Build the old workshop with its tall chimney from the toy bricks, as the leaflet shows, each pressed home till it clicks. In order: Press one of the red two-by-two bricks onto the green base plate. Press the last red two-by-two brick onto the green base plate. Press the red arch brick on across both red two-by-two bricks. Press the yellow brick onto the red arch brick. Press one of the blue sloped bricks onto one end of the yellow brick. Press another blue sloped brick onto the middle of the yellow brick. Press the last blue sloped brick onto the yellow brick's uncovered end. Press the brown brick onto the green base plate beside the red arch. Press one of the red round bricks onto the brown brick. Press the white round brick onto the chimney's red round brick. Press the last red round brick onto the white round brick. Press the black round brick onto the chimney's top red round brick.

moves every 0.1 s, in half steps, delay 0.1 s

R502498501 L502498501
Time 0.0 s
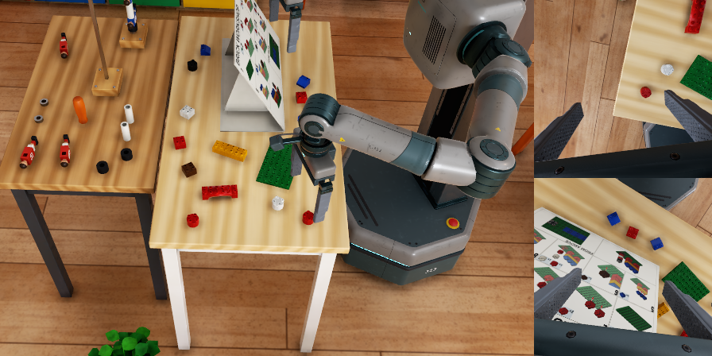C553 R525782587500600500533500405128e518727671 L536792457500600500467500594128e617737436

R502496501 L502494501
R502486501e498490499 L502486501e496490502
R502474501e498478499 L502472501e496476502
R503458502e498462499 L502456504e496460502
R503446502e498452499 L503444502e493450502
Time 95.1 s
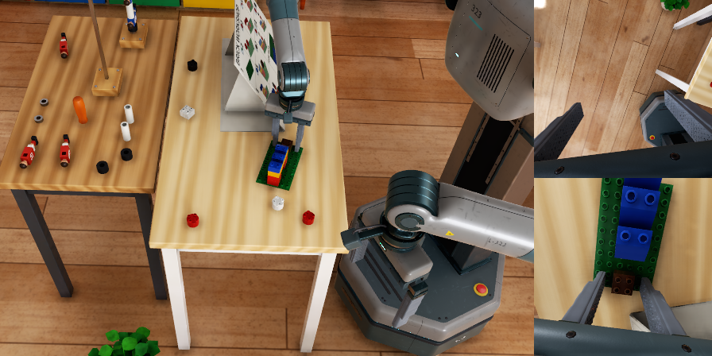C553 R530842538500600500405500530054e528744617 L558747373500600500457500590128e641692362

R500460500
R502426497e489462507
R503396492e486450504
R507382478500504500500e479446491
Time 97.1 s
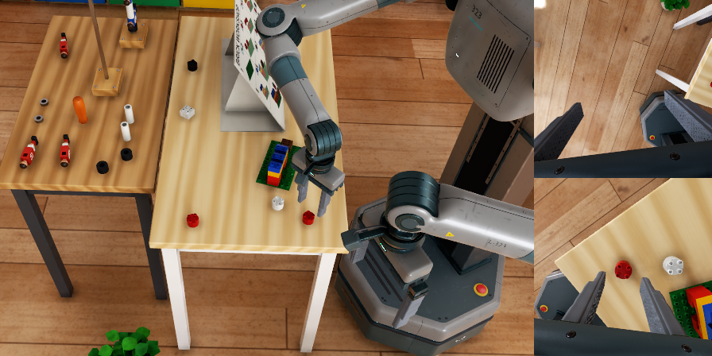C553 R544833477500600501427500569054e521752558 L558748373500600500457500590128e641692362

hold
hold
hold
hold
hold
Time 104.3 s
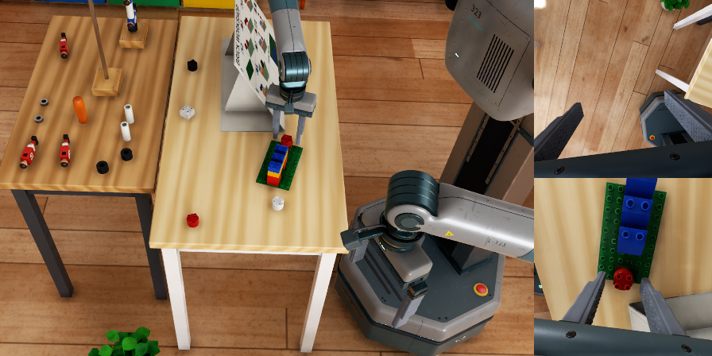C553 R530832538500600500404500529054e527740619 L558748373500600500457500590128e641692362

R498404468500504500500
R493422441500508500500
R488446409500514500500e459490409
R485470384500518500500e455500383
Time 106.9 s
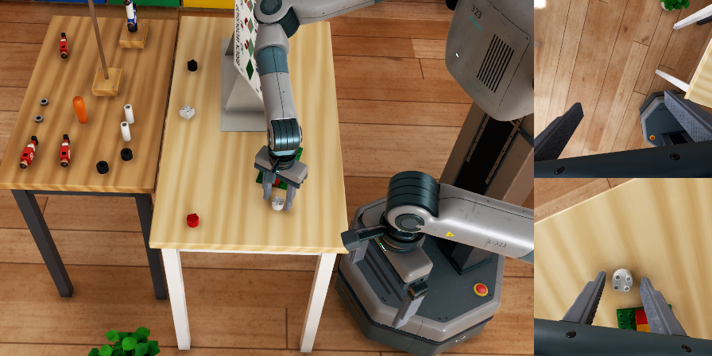C553 R522842488500600500415500552054e520751570 L558748373500600500457500590128e642692362

hold
R502498501500500500460
R502498501500500500460
R502498501500500500460
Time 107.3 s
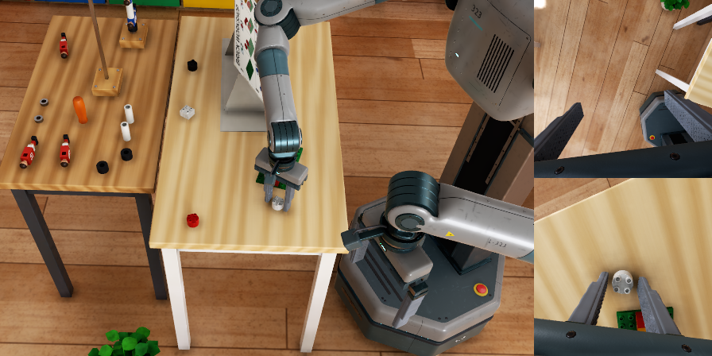C553 R523844488500600500415500552046e520752569 L558748373500600500457500590128e642692362

R502498501500500500490
R500498503500500500490
R500498503500500500490
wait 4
R502480501
R502458504
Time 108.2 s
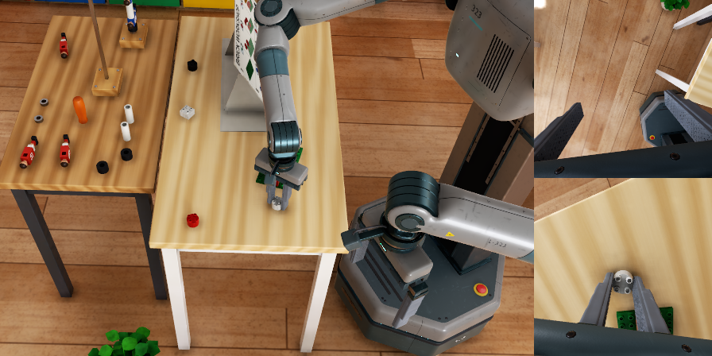C553 R522843488500600501415500552030e520752569 L558748373500600500457500590128e642692362

R502424504
R504398511
R505384527500496500500
R509384550500494500500
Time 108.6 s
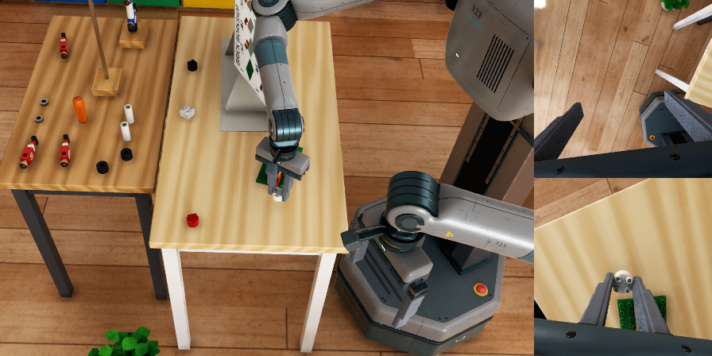C553 R523831488500600500415500552030e518747571 L558748373500600500457500590128e642692362

R514404582500488500500
R516424609500486500500
R521446631501482498500e507458623
R522460640501480498500e517462630
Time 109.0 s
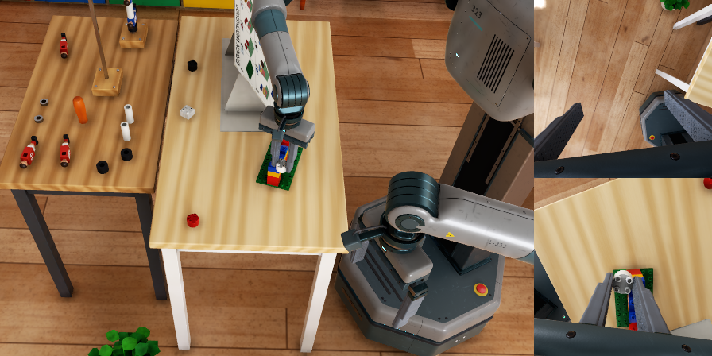C553 R525816501499600500411499546030e516738583 L558748373500600500457500590128e642692362

R524474644501480498500e527466636
R524486644501480498500e537472634
R522506630501482498500
R517528610501484498500
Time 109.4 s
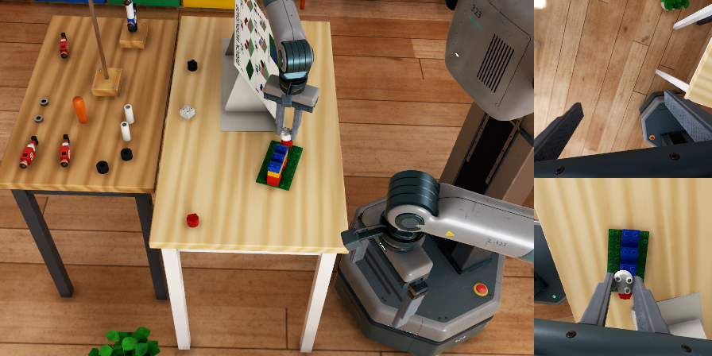C553 R528812525499600499407500536030e520732606 L558748373500600500457500590128e642692362

R514560580
R509582550501494498500
R505582527500496500500
R503568512
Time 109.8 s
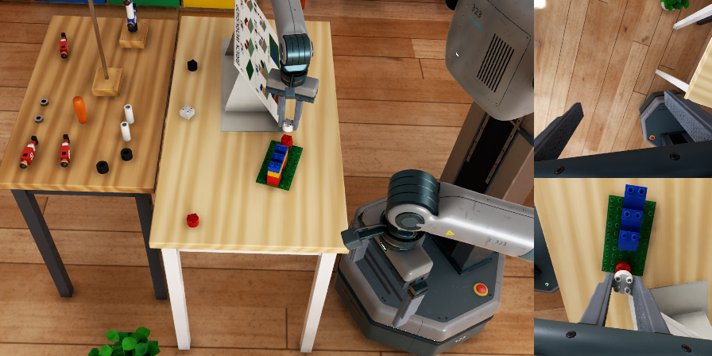C553 R530821537500600500405500530030e526733620 L558747373500600500457500590128e641692362

R503540505
hold
hold
hold
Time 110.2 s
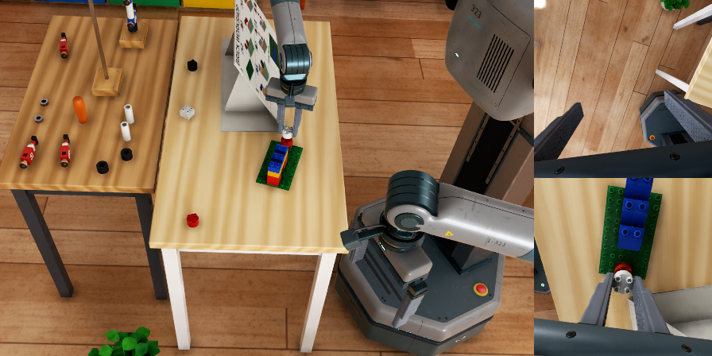C553 R530828538500600500404500529030e528738620 L558748373500600500457500590128e641692362

hold
R500502500
R500506497
R500510497
R501512498
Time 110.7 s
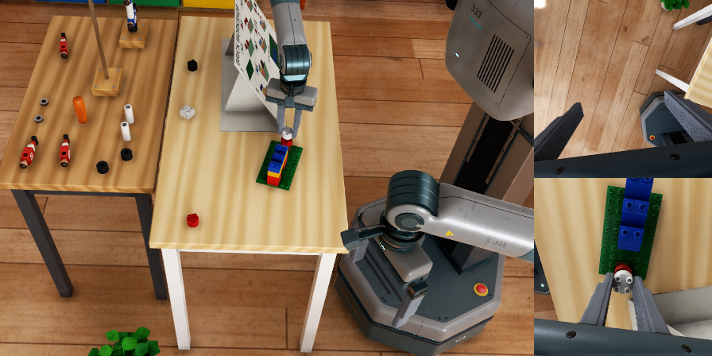C553 R530829538500600500404500529030e528738620 L558748373500600500457500590128e641692362

R502514501
R502514501
R502514501
R502516501
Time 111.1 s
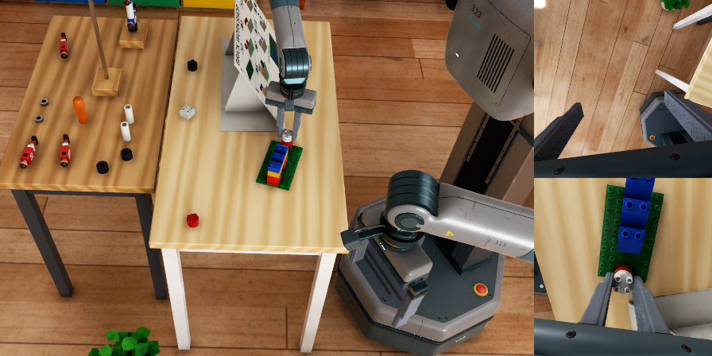C553 R530832538500600500404500529030e528739620 L558748373500600500457500590128e641692362

R502516501e496502492
R502518501
hold
hold
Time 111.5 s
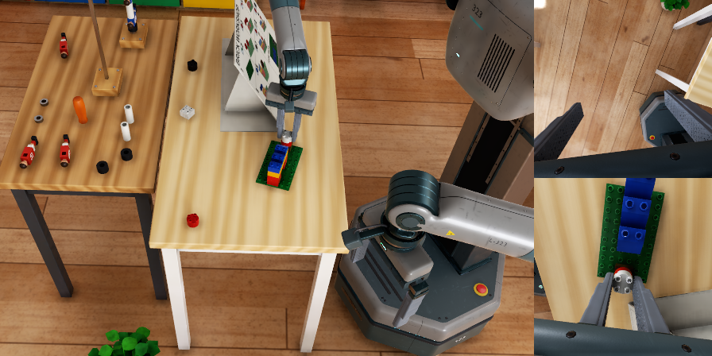C553 R530832538500600500404500529030e527739619 L558747373500600500457500590128e641692362

R502506501
R502500501
R502498501
hold
hold
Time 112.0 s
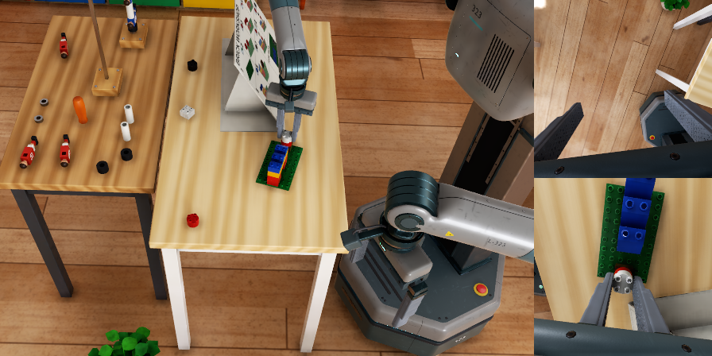C553 R530832538500600500404500529030e527739619 L558748373500600500457500590128e641692362

hold
R503498502500500500524
hold
hold
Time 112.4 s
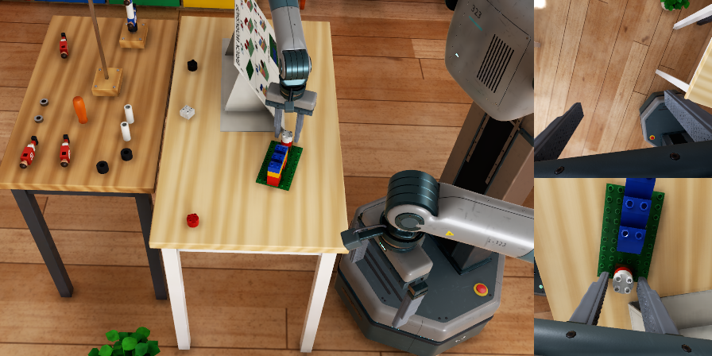C553 R530832538500600500404500529054e527739619 L558748373500600500457500590128e641692362

hold
R500490500
R500474500
R497450498
R495428493
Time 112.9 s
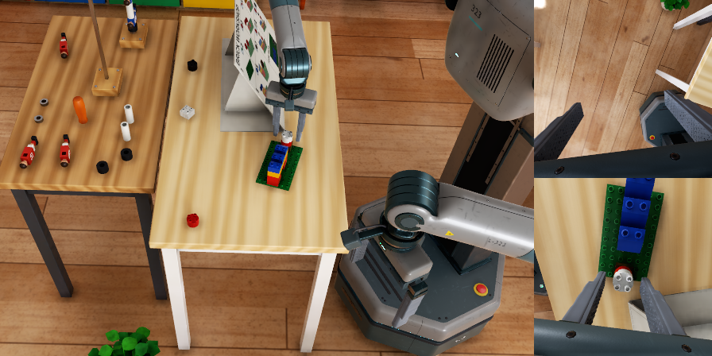C553 R530830538500600500404500529054e527738619 L558748373500600500457500590128e641692362

R484420482500496500500
R468430467500490500500
R447448445500484500500
R429470426500480500500e462484422
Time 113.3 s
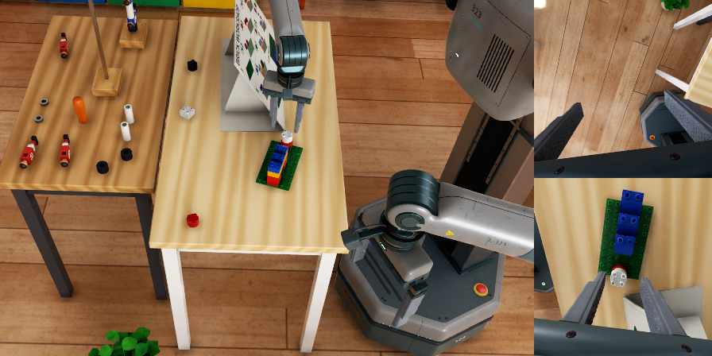C553 R526818534500600500404500526054e526733619 L558747373500600500457500590128e641692362

R415484410500478500500
R409494405500476500500
R406500403500476500500
R408502404499476502500
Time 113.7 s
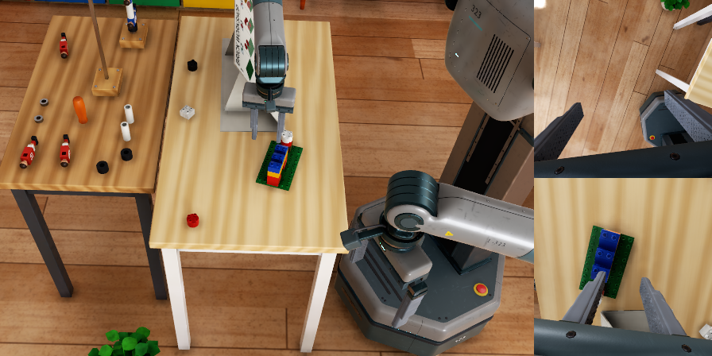C553 R512816520501600500401501514054e520731605 L557748373500600500457500590128e641692362

R408506404499476502500
R408508404499476502500
R406510403500476503500
R406512403500476503500
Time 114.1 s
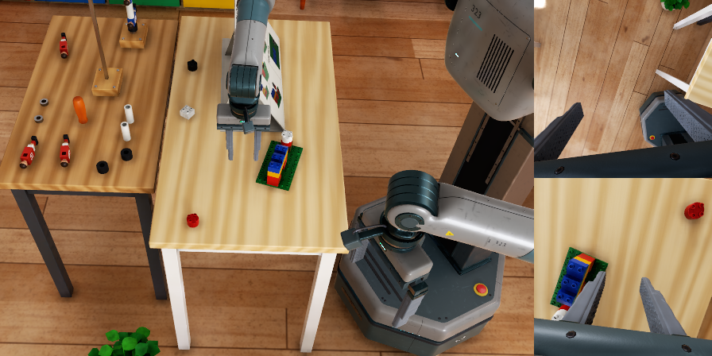C553 R497817504501600500400501500054e515732588 L558748373500600500457500590128e641692362

R406514406500474503500
R406518406498474503500
R411524409498476503500
R416534416498478503500
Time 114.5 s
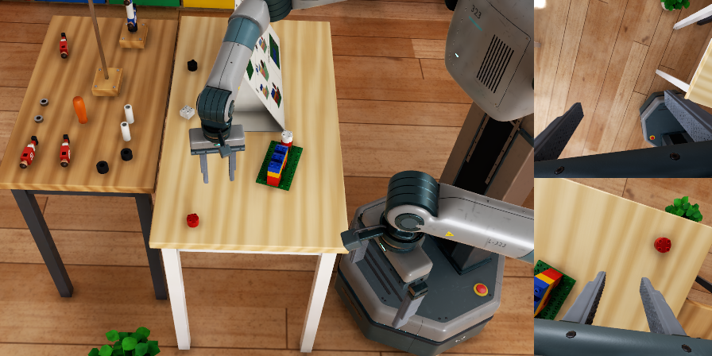C553 R481820488501600500401501486054e515734567 L558748373500600500457500590128e642692362

R427548427500482503500
R444566445500486503500
R463574463499490504500
R478570483499494504500
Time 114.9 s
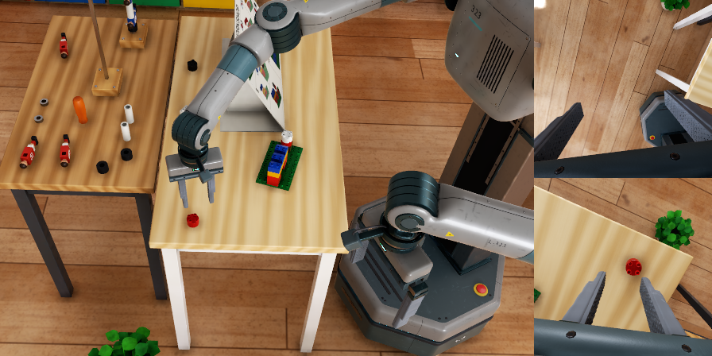C553 R470828475502600500403502476054e519738543 L558748373500600500457500590128e642692362

R488550493
R496530502
hold
hold
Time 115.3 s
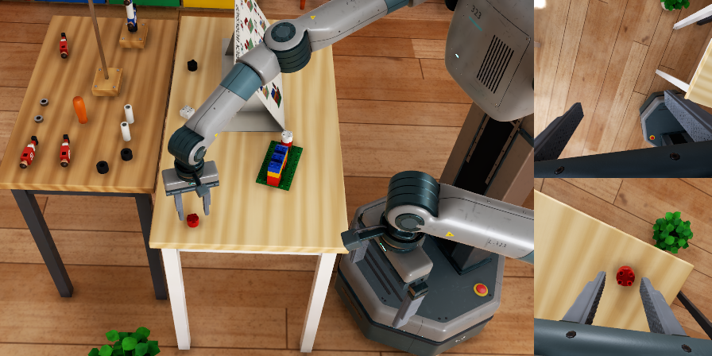C553 R467837473500600500403500474054e525743532 L558748373500600500457500590128e642692362

hold
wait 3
R505496504
R506496505
hold
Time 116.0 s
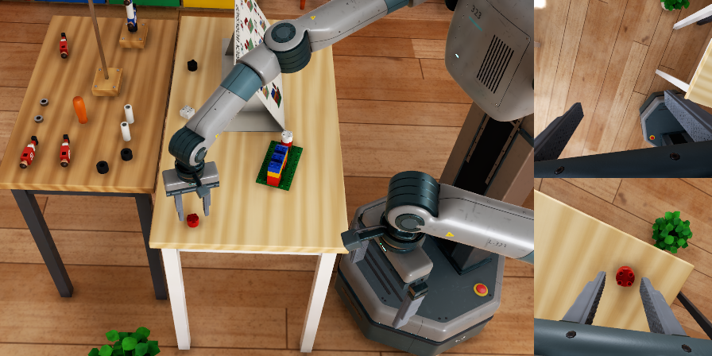C553 R467837473500600500403500474054e525744532 L558748373500600500457500590128e642692362

hold
hold
R499510502
R494526501
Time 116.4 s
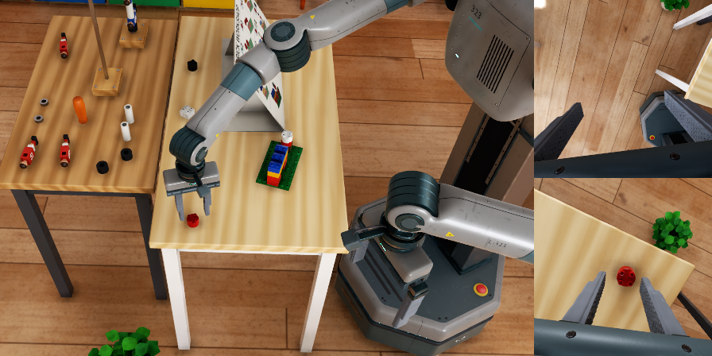C553 R468837473500600500403500474054e525744533 L558748373500600500457500590128e642692362

R496536499
R503534502e571522381
R506522505e561512403
R508506506e540508437
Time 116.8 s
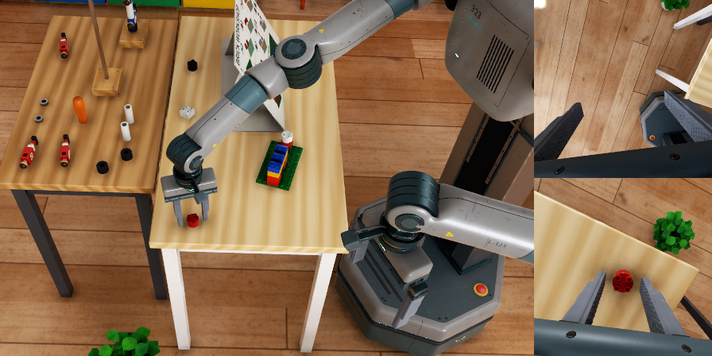C553 R467843473501600500403501474054e531746522 L558748373500600500457500590128e642692362

Re515506478
R506496512502500501460
R505496509500500500460e496502505
R507496508500500500463e495500506
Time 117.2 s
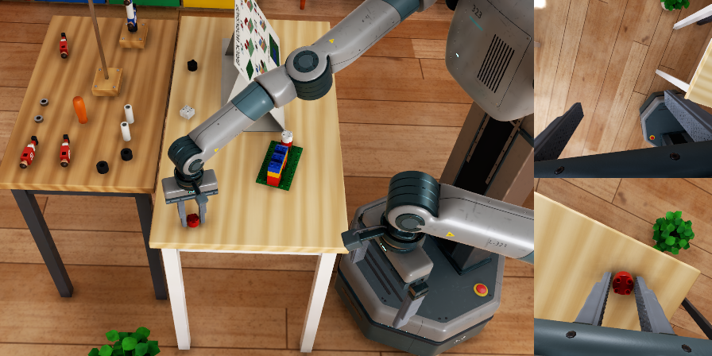C553 R466844473500600500404500474030e537747513 L558748373500600500457500590128e642692362

R508496506e498500503
Re496502505
hold
hold
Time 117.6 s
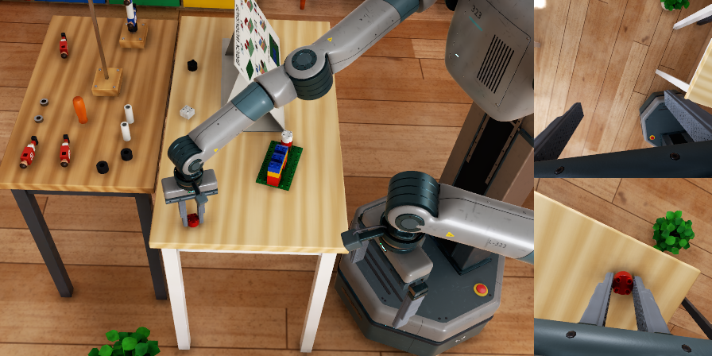C553 R466844473500600500404500474030e536747513 L558748373500600500457500590128e642692362

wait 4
R505494507
hold
hold
hold
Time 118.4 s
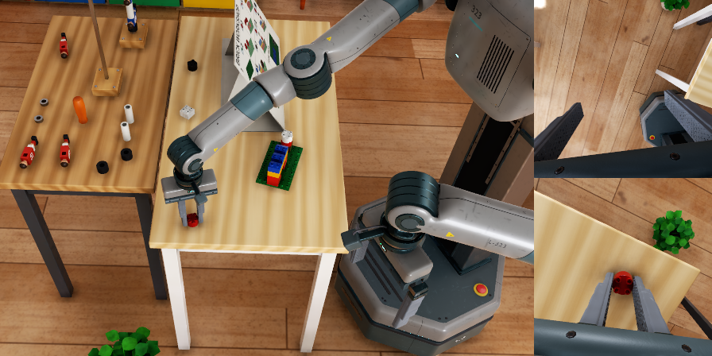C553 R466844473500600500403500474030e536747514 L558748373500600500457500590128e642692362

hold
R506484505e468498551
R508474506e448492582
R508464509e444484591
R514446514e447474586
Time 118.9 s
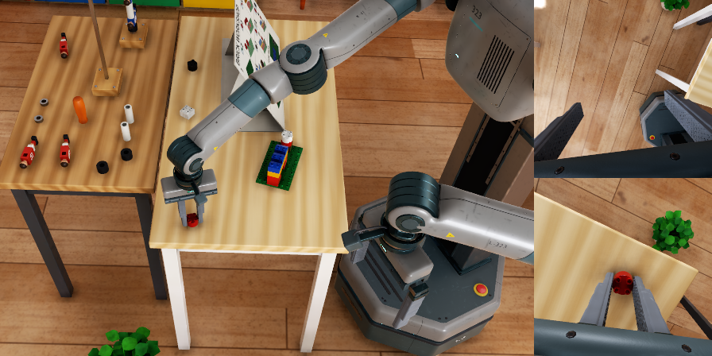C553 R466842472500600501403500474030e532746520 L558748373500600500457500590128e642692362

R518426516498502499500
R527416524498504499500
R541424538498508499500
R556436555498512499500
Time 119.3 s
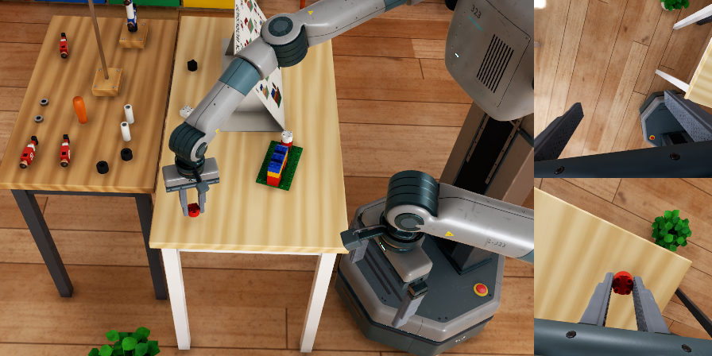C553 R468832475499600500403499475030e522741537 L558748373500600500457500590128e642692362

R574450574500518497500
R589458588500522497500
R600468599500524497500
R605472603500526497500
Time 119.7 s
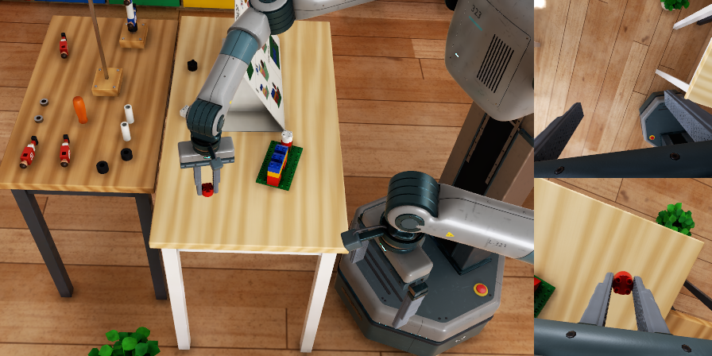C553 R478823485499600500401499484030e515735560 L558748373500600500457500590128e642692362

R608474606500526497500
R608476606500526497500
R608480606500526497500
R605482606502526497500e518490609
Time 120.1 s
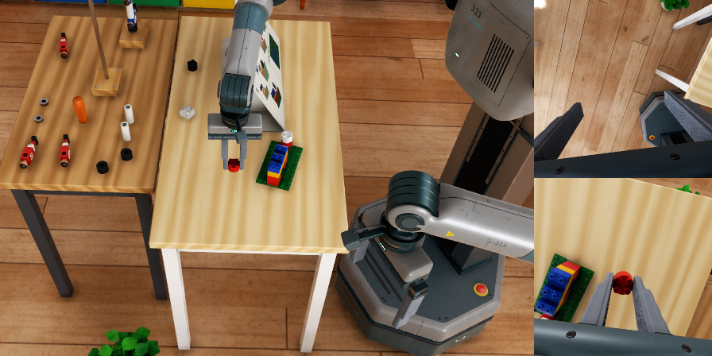C553 R495819502499600499400499498030e515733584 L558748373500600500457500590128e642692362

R605482606502526497500e522488604
R605482606502526497500e526486602
R606486604500526497500
R605492603500526497500
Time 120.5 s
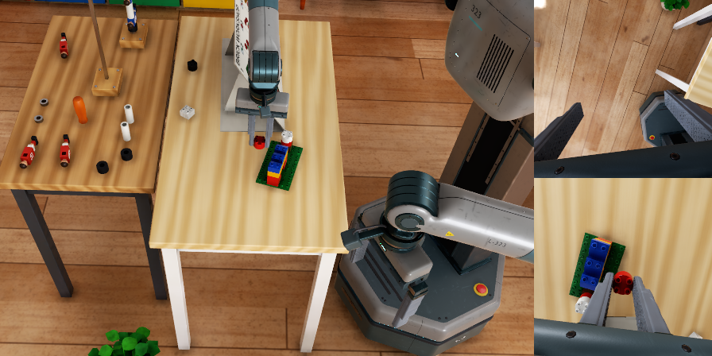C553 R512816520499600500401499513030e519731603 L558748373500600500457500590128e642692362

R592510590500522497500
R575528572501518498500
R550544547
R529548528501506498500
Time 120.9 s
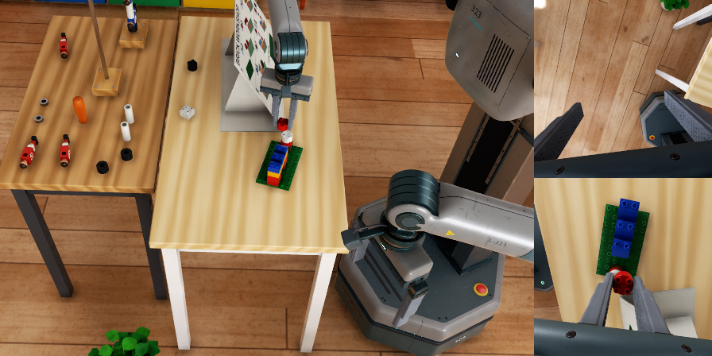C553 R527816535499600499404500526030e525731618 L558747373500600500457500590128e641692362

R513538513
hold
hold
hold
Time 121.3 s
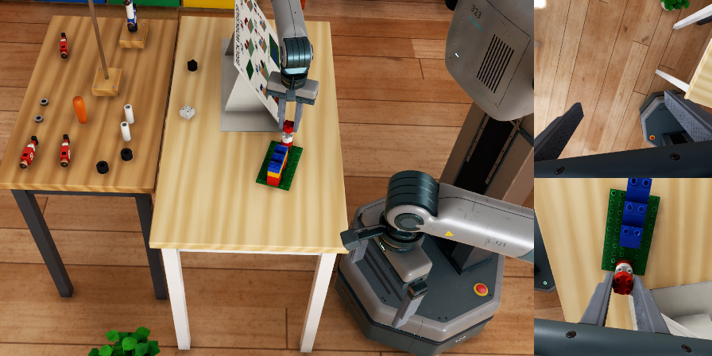C553 R530823538500600500404500529030e527735621 L557748373500600500457500590128e641692362

hold
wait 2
R500500497
R498500496
R498500496
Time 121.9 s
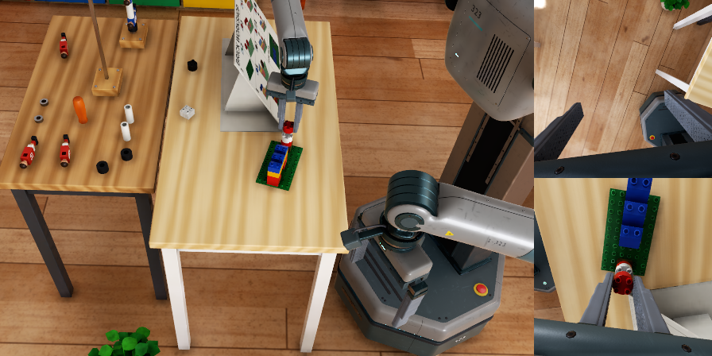C553 R530823538500600500404500529030e527735621 L558748373500600500457500590128e641692362

hold
hold
hold
R501502498
R501508498
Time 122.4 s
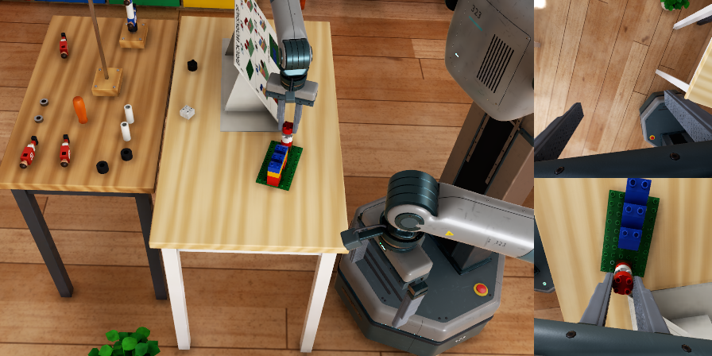C553 R530824538500600500404500529030e527735620 L558748373500600500457500590128e641692362

R501512498
R500514500
R500512500
R502512501
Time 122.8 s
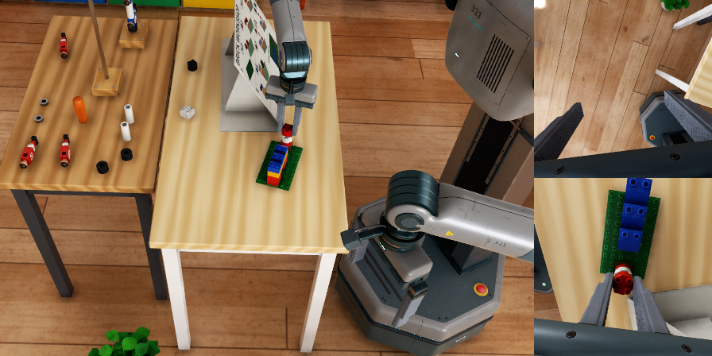C553 R530826537500600500404500529030e527736620 L558748373500600500457500590128e641692362

R502514501
R502516501
R502516501e498504493
R502518501e498504493
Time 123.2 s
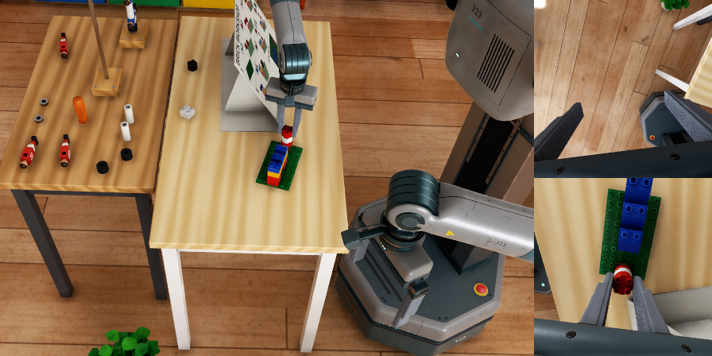C553 R530827537500600500404500529030e527737619 L558747373500600500457500590128e641692362

hold
R502512501
R502506501
R502500501
R502498501
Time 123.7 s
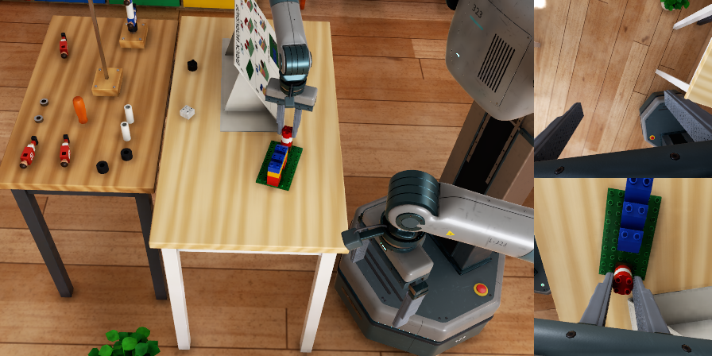C553 R530828537500600500404500529030e527736619 L558748373500600500457500590128e641692362

hold
hold
hold
hold
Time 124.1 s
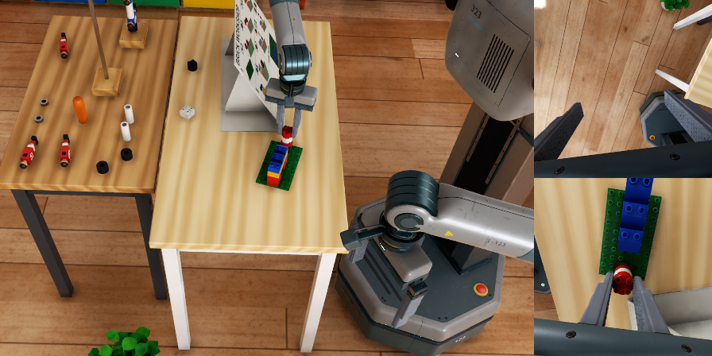C553 R530828537500600500404500529030e527737619 L557748373500600500457500590128e641692362

hold
R502498501500500500524
hold
hold
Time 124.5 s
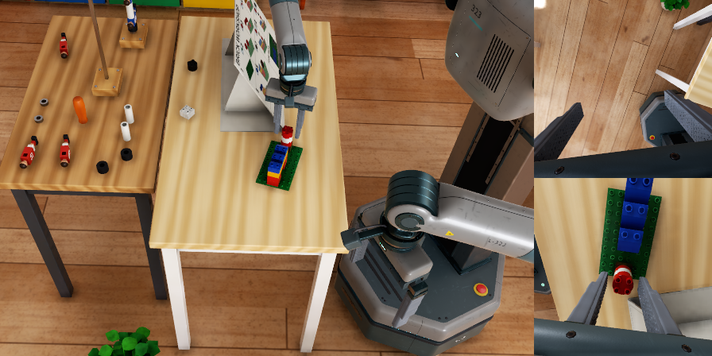C553 R530828537500600500404500529054e527736619 L558748373500600500457500590128e641692362

hold
R502490501
R502474501
R496452499499504502500
R487430497500508500500
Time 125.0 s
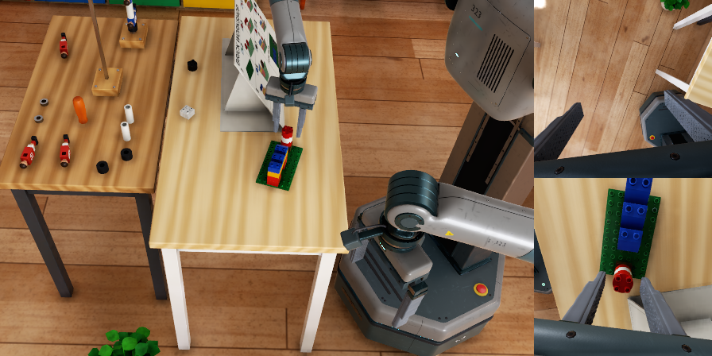C553 R530825537500600500404500529054e527736619 L558748373500600500457500590128e641692362

R464420494500516500500
R432418492500524500500
R406430497500530500500e488456493
R385442506500532500500
